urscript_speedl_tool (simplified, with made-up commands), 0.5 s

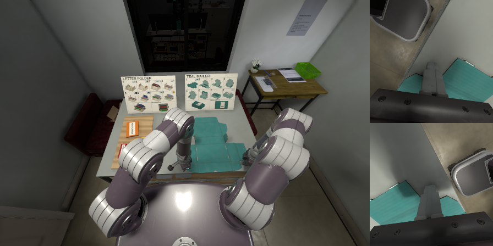R 393 852 315, -1 100 0, -29 0 -96, 0. L -6 855 293, 0 100 1, -39 0 92, 0. Base. Camera 868, 0 80 61, 100 0 0

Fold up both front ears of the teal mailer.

right: speedl(in_tool([-0.008, 0.004, 0.010, 0.00, 0.00, 0.00]), a=5)
right: rq_move(255)
left: speedl(in_tool([-0.006, -0.004, 0.011, 0.00, 0.00, 0.00]), a=5)
left: rq_move(255)
set_base([0.000, 0.000, 0.000])
